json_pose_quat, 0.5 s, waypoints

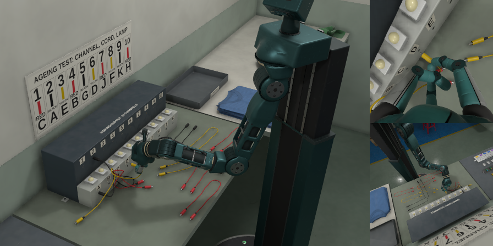R 437 -320 848, 1 -51 -86, -55 72 -42, 13, tips 0 29 105, 8 4 148, -6 4 148. Base. Camera 1096 1042 2009, -46 -71 -53, -85 53 3
{"arm": {"position": [0.437, -0.320, 0.848], "rotation": [0.072, 0.280, -0.924, 0.252], "gripper": 0.013, "thumb": [0.000, 0.029, 0.105], "index": [0.008, 0.004, 0.148], "middle": [-0.006, 0.004, 0.148]}, "base": [0.000, 0.000, 0.000]}

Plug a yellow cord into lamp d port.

{"arm": {"position": [0.445, -0.332, 0.834], "rotation": [0.080, 0.279, -0.929, 0.228], "gripper": 0.011, "index": [-0.005, -0.003, 0.139], "middle": [0.007, -0.004, 0.139]}}
